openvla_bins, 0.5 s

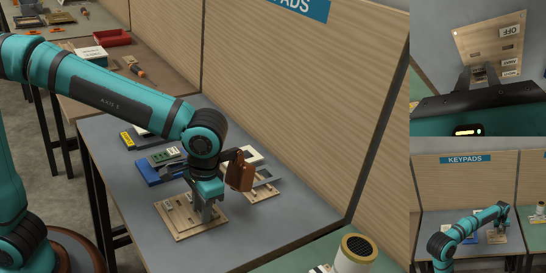R -8 179 882, -4 83 55, -48 -50 72, 33. Camera 670, 4 -83 -55

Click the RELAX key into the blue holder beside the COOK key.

111 73 136 128 128 128 53
